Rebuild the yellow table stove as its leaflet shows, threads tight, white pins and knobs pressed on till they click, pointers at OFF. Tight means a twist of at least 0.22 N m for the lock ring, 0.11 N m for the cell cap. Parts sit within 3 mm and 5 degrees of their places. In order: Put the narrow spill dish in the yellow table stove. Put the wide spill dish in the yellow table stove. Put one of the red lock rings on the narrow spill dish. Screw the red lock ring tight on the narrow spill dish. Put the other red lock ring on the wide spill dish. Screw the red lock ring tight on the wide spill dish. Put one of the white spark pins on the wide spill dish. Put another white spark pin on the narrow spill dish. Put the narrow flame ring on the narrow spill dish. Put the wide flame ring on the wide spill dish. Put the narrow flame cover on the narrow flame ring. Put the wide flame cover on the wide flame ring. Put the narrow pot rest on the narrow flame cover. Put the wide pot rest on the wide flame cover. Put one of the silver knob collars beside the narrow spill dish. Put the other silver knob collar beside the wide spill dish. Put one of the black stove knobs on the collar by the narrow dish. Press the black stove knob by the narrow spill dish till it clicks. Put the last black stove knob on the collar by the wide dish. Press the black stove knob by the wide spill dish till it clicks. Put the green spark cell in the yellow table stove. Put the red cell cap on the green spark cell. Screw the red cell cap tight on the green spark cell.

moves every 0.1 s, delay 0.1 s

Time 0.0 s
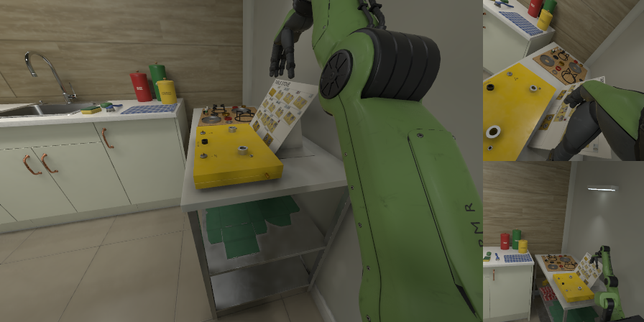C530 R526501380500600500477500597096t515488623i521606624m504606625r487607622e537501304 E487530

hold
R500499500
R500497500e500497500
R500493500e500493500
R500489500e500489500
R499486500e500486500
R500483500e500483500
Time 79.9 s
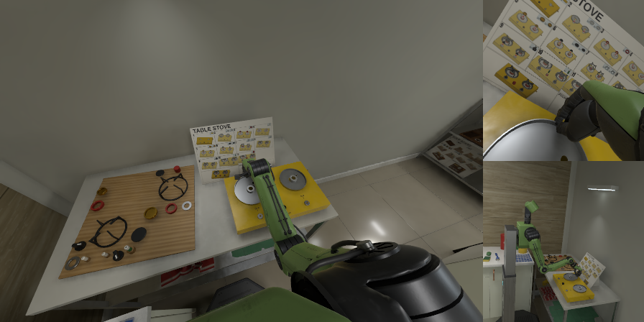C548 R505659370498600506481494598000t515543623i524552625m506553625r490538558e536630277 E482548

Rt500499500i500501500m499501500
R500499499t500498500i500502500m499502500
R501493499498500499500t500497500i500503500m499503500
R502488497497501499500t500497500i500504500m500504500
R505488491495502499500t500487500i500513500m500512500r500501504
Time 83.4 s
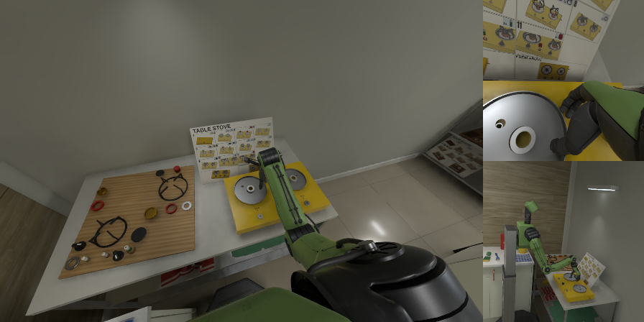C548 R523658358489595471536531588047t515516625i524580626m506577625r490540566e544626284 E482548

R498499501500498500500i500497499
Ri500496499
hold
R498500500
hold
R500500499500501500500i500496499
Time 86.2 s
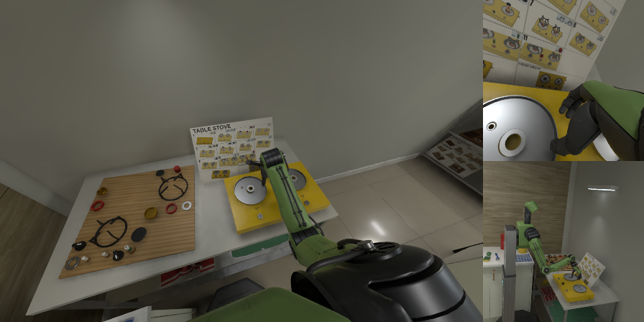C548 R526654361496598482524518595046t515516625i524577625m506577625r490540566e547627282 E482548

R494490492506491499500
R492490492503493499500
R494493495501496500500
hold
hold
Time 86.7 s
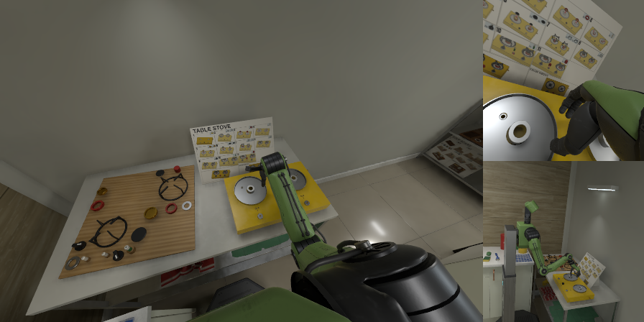C548 R523650358499599490512510599046t515516625i524577625m506577625r490540566e548629277 E482548

hold
Rt500499500i500502501
Rt500493501i499509502m499491497
Rt500483501i496518502m498475480
Rt500476499i495520500m499468460
Rt500479497i494519496m501478460
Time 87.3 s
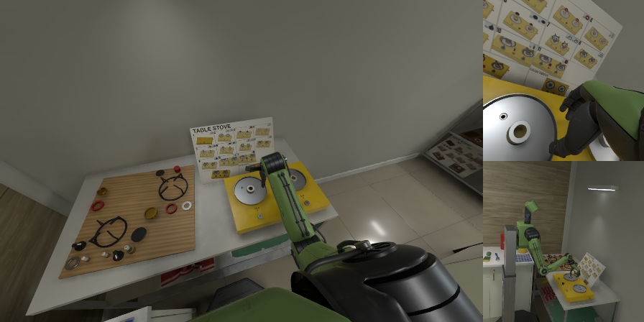C548 R523650358499599489512511599052t515509626i522587627m505566620r490540566e548629277 E482548

Rt500487497i495511496m501490473
Rm501498486
Rm500499493
hold
Ri500504499
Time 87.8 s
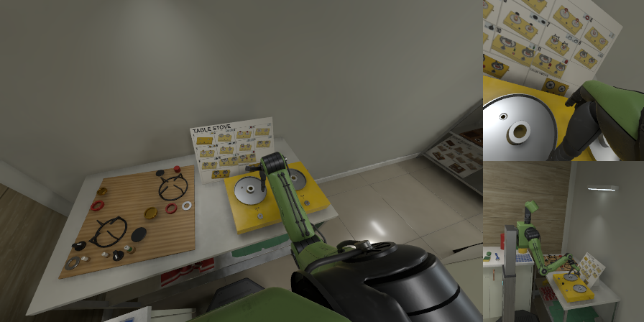C548 R523650358499599489512511599069t515488623i516602625m506543576r490540566e548629277 E482548

hold
hold
hold
B500500506
B500500518
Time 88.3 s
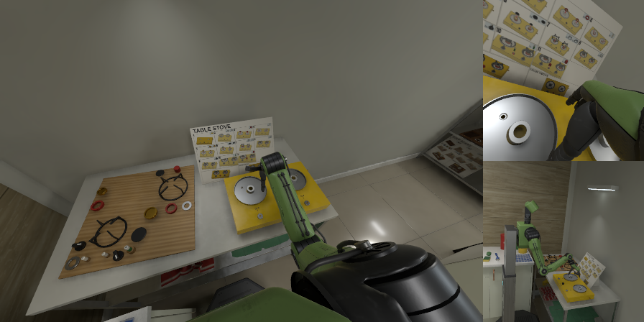C548 R523650358499599489512511599071t515488623i515605624m506543575r490540566e548629277 E482548

R499500500 B500500534
B500500548
B500500559
R499500500 B500500568
B500500574
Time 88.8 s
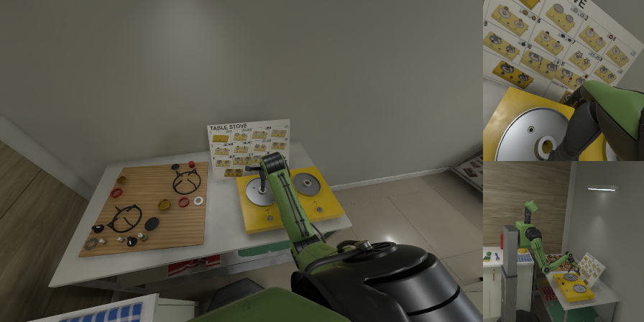C548 R523650358499599489512511599071t515488623i515606624m506543575r490540566e548629277 E482548

R499500500 B500500578
B500500577
B500500575
B500500568
B500500560
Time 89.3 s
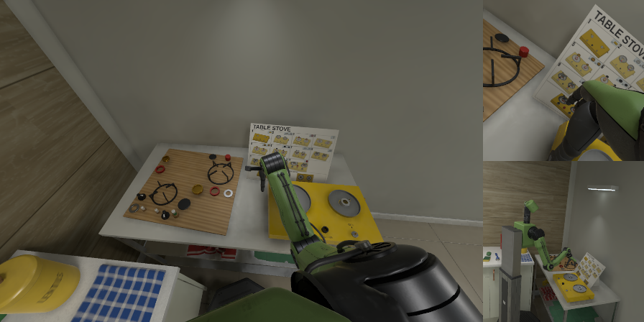C548 R523650358499599489512511599071t515488623i515606624m506543575r490540566e548629277 E482548

B500500549
B500500536
R501500499 B500500521
hold
R502500499
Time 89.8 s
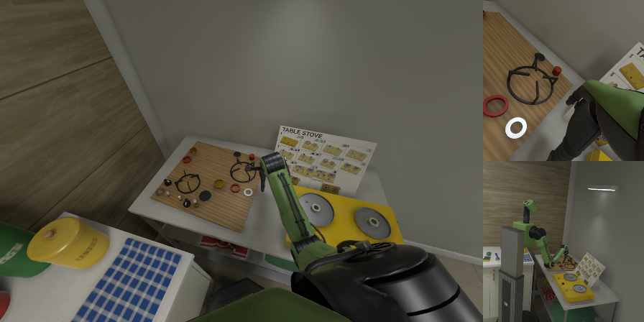C548 R523650358499599489512511599071t515488623i515606624m506543575r490540566e548629277 E482548

hold
hold
hold
R489501501501494500500t500506502i500498501
R478501502502488500500t500516502i499490502
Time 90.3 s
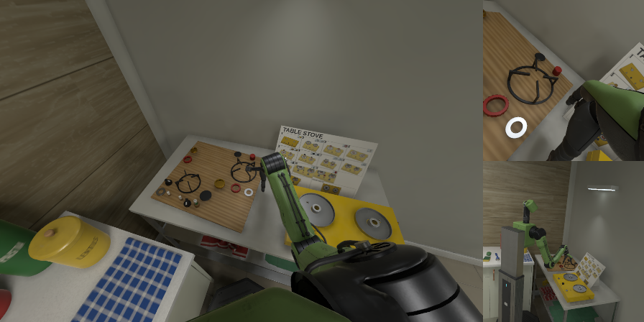C548 R523650358499599489512511599071t515488623i515606624m506543575r490540566e548629277 E482548

R469502503503484500500t500516501i499489501
R464502503504482500500i500488501
R460503503504482501500t500507499i500494499
R458504503504482501500t500501500i500496500
R458505504504484501500t500514500i500491501m500500498
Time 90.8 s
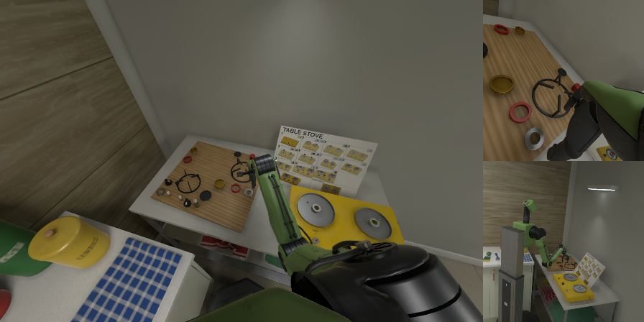C548 R508651359501600495485505599047t515505624i515591626m506543575r490540566e537630275 E482548

R461508503504486501500t500501500i500498500m500500499
R470513502503490501500i500499499
R480518501501494501500i500501499m500500501
R490518501t500506500i500496500m501500500
R496516500500499500500t500499500i500499500m500500501
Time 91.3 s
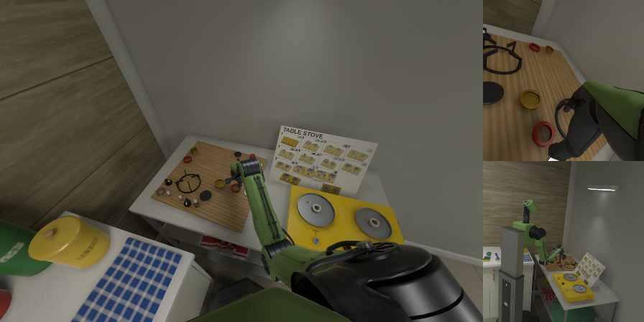C548 R492657361500600500464500593041t515508624i515587625m506543574r490540566e526630274 E482548

R500510499t500499500
R500504499
hold
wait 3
R499499500
hold
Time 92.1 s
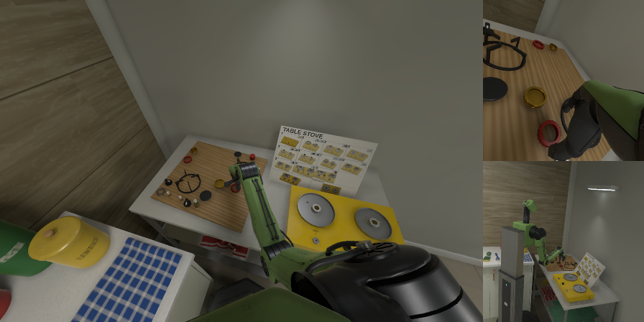C548 R491661361500600500463500593041t515508624i515586625m506543575r490540566e525630273 E482548

hold
hold
R500509501
R500518502
R500522501500501500500
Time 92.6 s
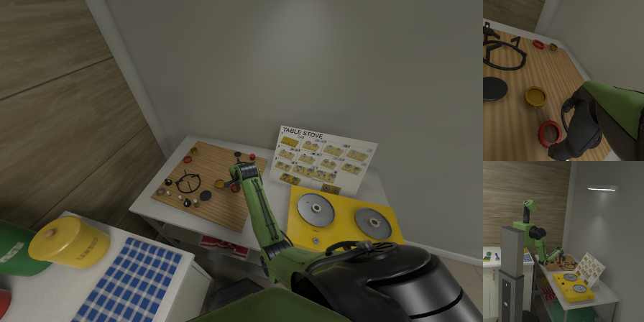C548 R490663361500600500463500593041t515508624i515586625m506543575r490540566e525630273 E482548

R500520501
R500517500
R500515500
R500512500
R500509500
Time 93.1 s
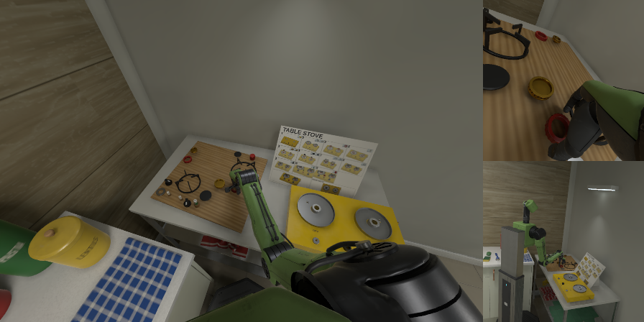C548 R490672362500600500464500593041t515508624i515586625m506543575r490540566e526631272 E482548

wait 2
R500500500
hold
Rt500504500i500496500
Ri500495500
Rt500504500i500495500
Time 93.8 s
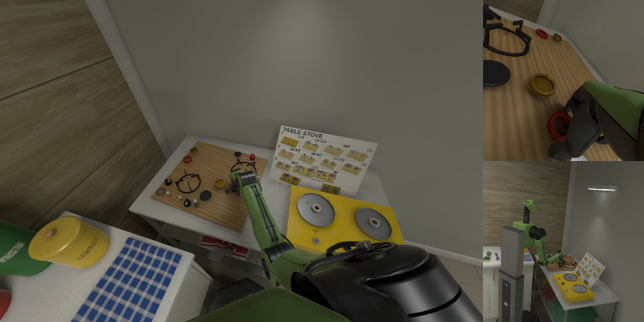C548 R490674362500600500464500593039t515510624i515584625m506543575r490540566e526631271 E482548

Rt500504500i500495500
Ri500495500
Rt500503500i500495500
Rt500504500i500499500
Rt501505499i501494499m500500499
Rt501512498i501488498m500500497r500500498
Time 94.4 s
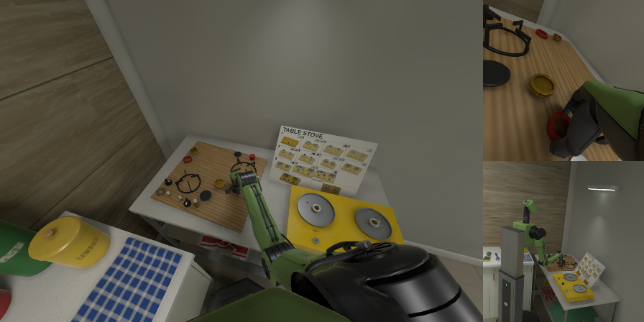C548 R490674362500600500464500593032t515514625i515579626m506543575r490540566e526631271 E482548

Rt501516498i502482497r500500497
R500498500t501516498m500500497
R500492500t501518497i502482497m501500497r500500497
R500484500m501500497r500500497
R500477500m500500497
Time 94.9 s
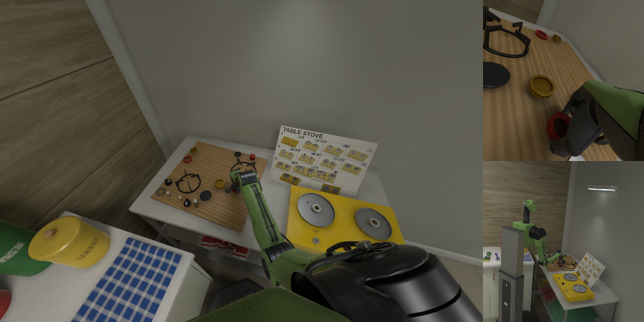C548 R490672362500600500464500593029t515515624i515576625m506543570r490540562e526631271 E482548

R500471500m500500497r500500497
R505465500500502500500
R513462500500504500500m500500497r500501497
R527470501500509500500
R540480501500514500500m500500497
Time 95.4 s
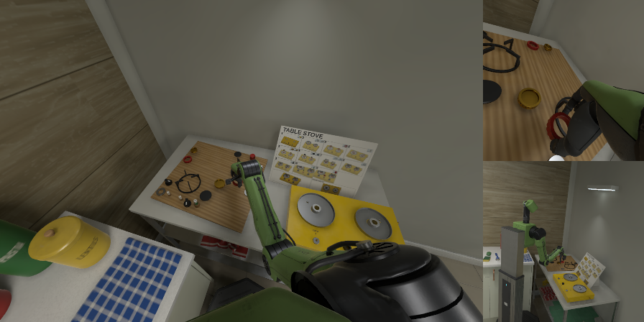C548 R493658362500600500466500594029t515516624i515577625m507543566r490540558e527630274 E482548

R548491501500517500500m500501498r499501499
R550497501500519500500
R548500501500519500500
R547500501500518500500m500501499r500502499
R546499501500518499500
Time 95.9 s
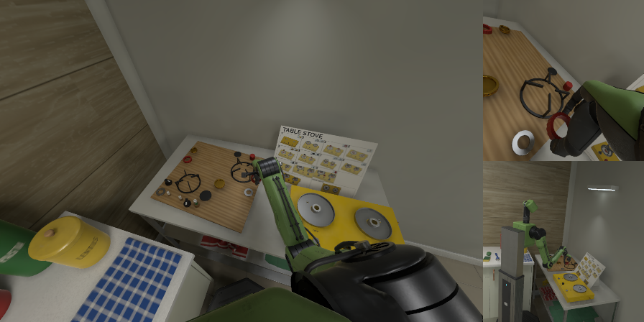C548 R518652362499600501498499600030t515516624i515577625m506544563r490542556e543630274 E482548

R545500501499518499500
R543500502500518500500
R542500501500518500500
R541500500500519500500
R540499501500519500500
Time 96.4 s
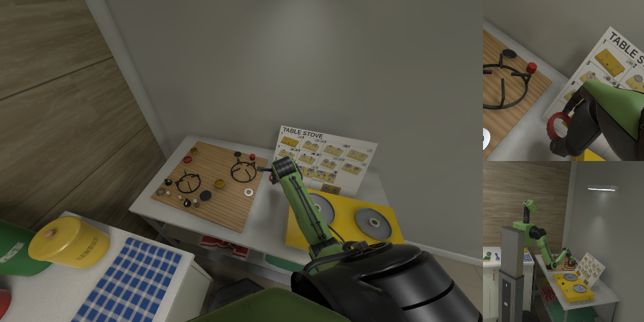C548 R538652363499600500527500596030t515516624i515577625m506545563r490544555e560627274 E482548

R539499501500518499500
R537499501500518499500
R533499500500517499500
R527499500500515500500
R517499500500509499500
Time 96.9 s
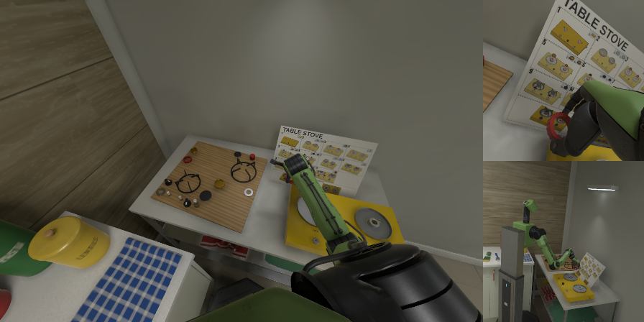C548 R556652363499600501556500583030t515516624i515577625m506545563r490544555e572622276 E482548

hold
hold
hold
B500500497
B500500488
B500500473
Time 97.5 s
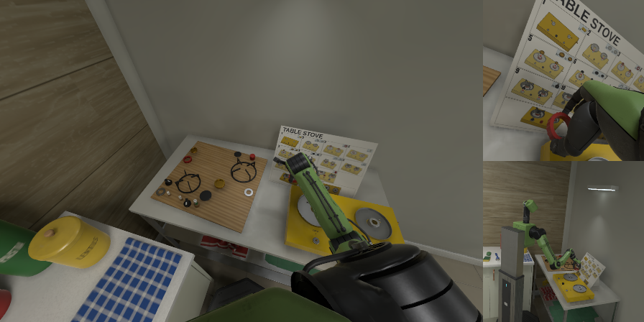C548 R561652363500600501563500578030t515516624i515577625m506545563r490544555e574621276 E482548

R501500499 B500500458
B500500445
R501500499 B500500435
B500500428
R500500499500501500500 B500500424
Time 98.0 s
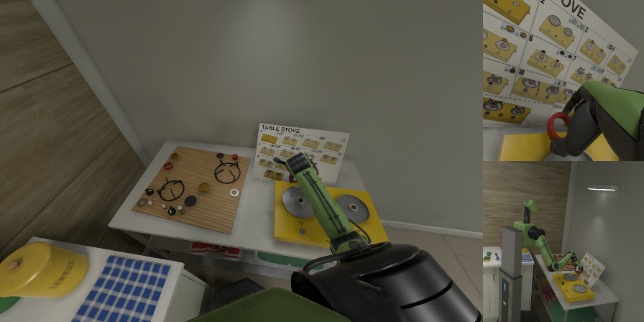C548 R561652363500600501563499578030t515516624i515577625m506545563r490544555e574621276 E482548

B500500422
B500500423
B500500428
B500500436
B500500446
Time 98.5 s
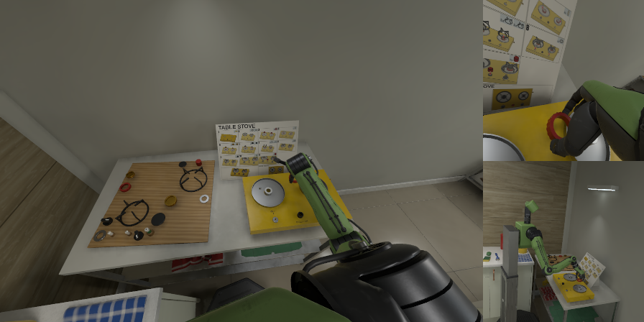C548 R561652363500600500563500577030t515516624i515577625m506545563r490544555e574621276 E482548

B500500458
B500500471
R499500501 B500500486
R498500501500499500500
hold
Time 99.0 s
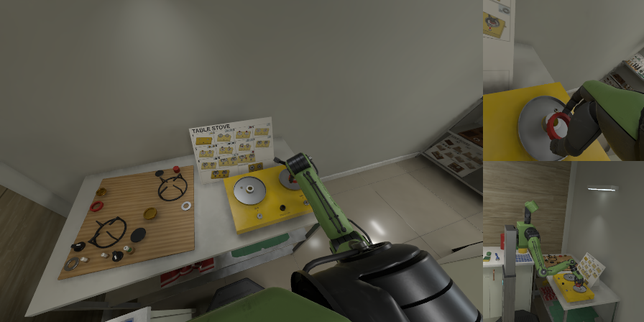C548 R561652363500600500563500577030t515516624i515577625m506545563r490544555e574621277 E482548

hold
hold
hold
R501500506
R503501512
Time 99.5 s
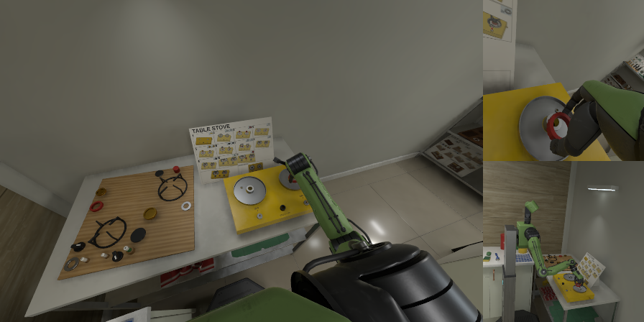C548 R561652363500600501563500578030t515516624i515577625m506545563r490544555e574621276 E482548

R502503512
R502506508499499500500
R501508503499498500500
R500506501
R500504500501499500500
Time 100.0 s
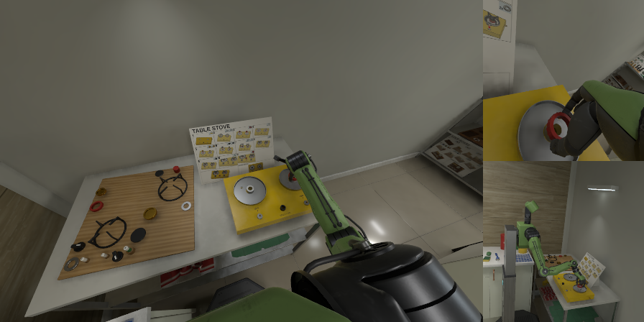C548 R562655368500600500562500579030t515516624i515577625m506545563r490544555e572621279 E482548

hold
hold
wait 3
R500500499
hold
hold
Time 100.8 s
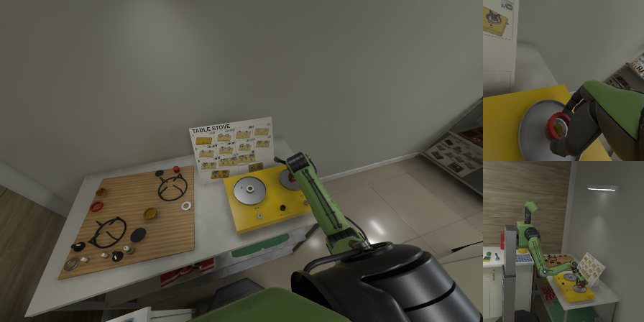C548 R562656368500600500561500579030t515516624i515577625m506545563r490544555e572621279 E482548

hold
R500500500499500500500
R500501500
R499502500500499500500
R499503500
R500504500500499500500
R500503500
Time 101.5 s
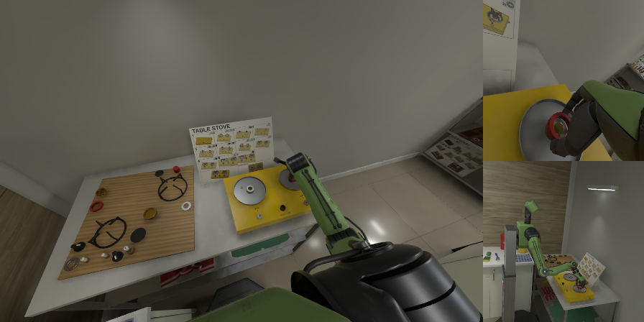C548 R562657368500600500560500580030t515516624i515577625m506545563r490544555e572621278 E482548

R500502500t502518497i501482497
hold
hold
hold
R500503500500499500500t500509499i501491499
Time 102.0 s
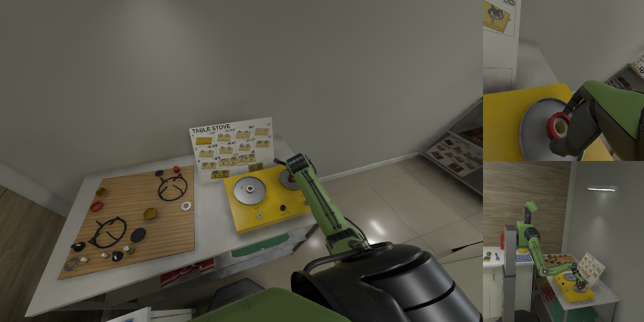C548 R562658368500600500560500580030t516516624i515577625m506545563r490544555e572621278 E482548

R500506500500498500500t499500500i501500500
R499505499t500498500i500502500
Rt500497500i500503500
Rt500496500i500503500
R500500500t500493500i500507500m500499503r500499502
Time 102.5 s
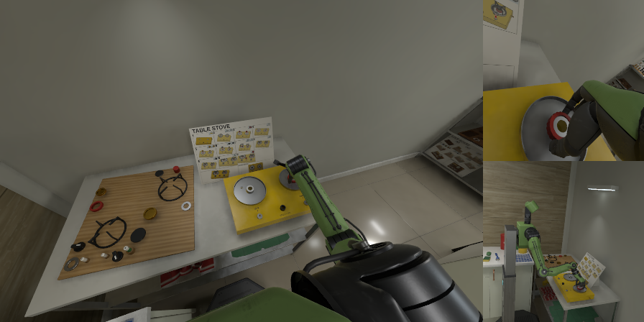C548 R562659368500600500559500581033t516514624i515580625m506545563r490544555e572621277 E482548

Rt499495500m500499506r500497506
Ri500504500r500497506
Rm500500506r500498507
Rm500500506r500499505
R500499500499501500500
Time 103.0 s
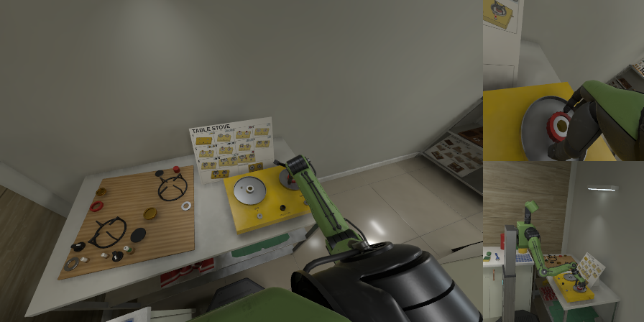C548 R562659368500600500559500581042t515508624i515586625m506544568r490541561e572621278 E482548

R498498499498505501500r500500502
R496497499496509503500m500500501
R496497498495512504500
R496496499495513504500
R497497498496515505500
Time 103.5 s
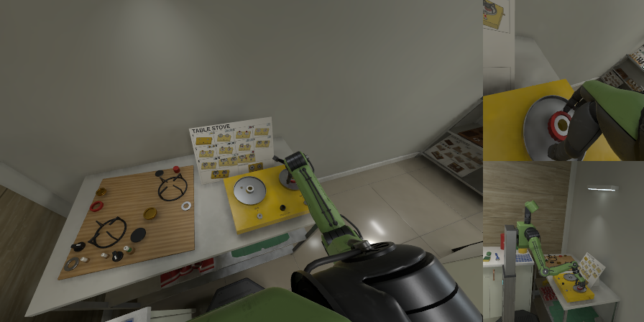C548 R561659367497600496565505576042t515507624i515586625m506544574r490540566e569621281 E482548

R498497496496517505500i500499500
R501498489497516503500
R503499482499512501500i500495500
R500499477i500492500
R493499475500499500500i500490500
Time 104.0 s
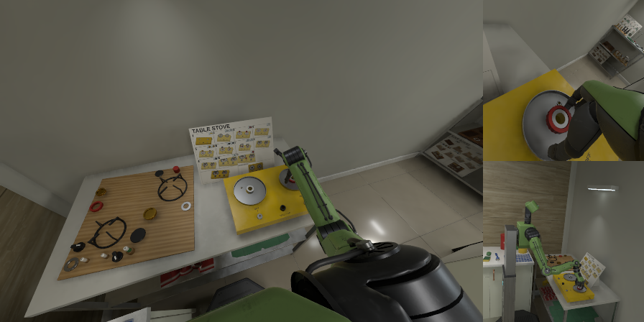C548 R560657363488599492583514554046t515507624i515592625m506544574r490540566e567621283 E482548

R485500478500491500500i501489500
R479500485500485500500i501490501
R477500495500482500500i502492501
R477500505500482500500
R483501515499485500500i502500500
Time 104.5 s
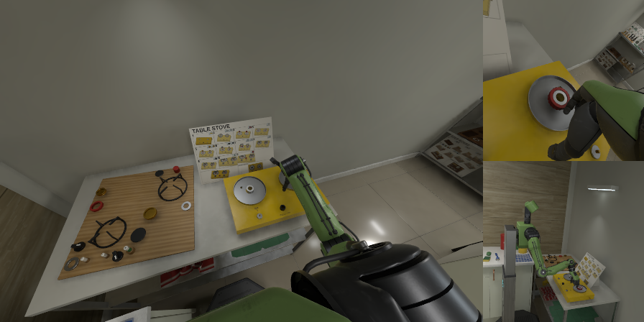C548 R555657355490599491576514563040t515507624i514582625m506544574r490540566e568624276 E482548

R490501521500490500500i500504500
R499501523500497500500i499506500
R507501523500502500500i499509500
R516500519500508500500i499511500
R522500513500512500500i498511499
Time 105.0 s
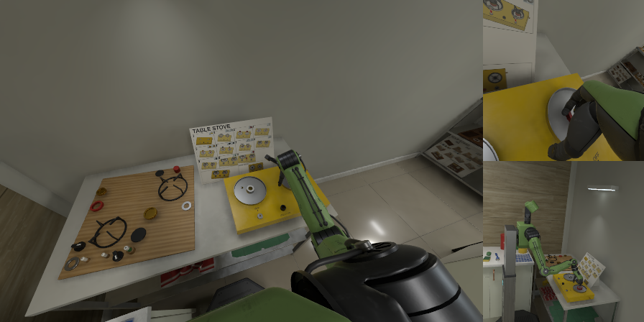C548 R550658364491599489565514575038t515508624i516578626m506544574r490540566e563623282 E482548

R525501503500515500500i497509499
R523501493500516499500
R518500485500515499500i497501500
R511500480500512499500i498497500
R501499478i499495501
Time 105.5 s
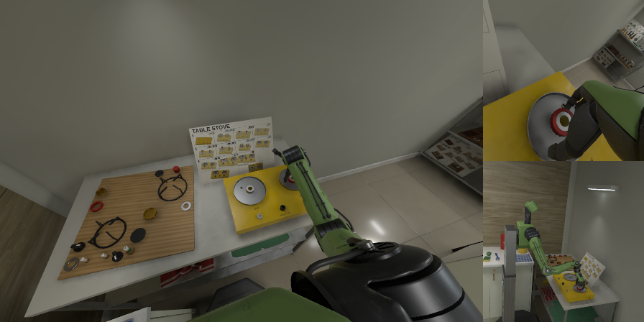C548 R559658365489599491580514558046t515508624i514593625m506544574r490540566e566621285 E482548

R494500477500501500500i500494501
R486500479500493500500i501493501
R481500484500487500500i502493500
R478500494500483500500i502493500
R477500504500482500500i503494500
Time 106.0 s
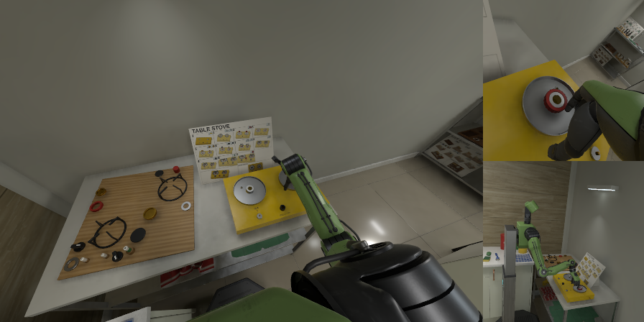C548 R556658355489599491578514561043t515507624i513588625m506544574r490540566e568624276 E482548

R481500515500485500500i503498501
R488501522500489500500i502501501
R498502525500496500500i501503500
R506501524500501500500i501506500
R515500520500507500500i500509500
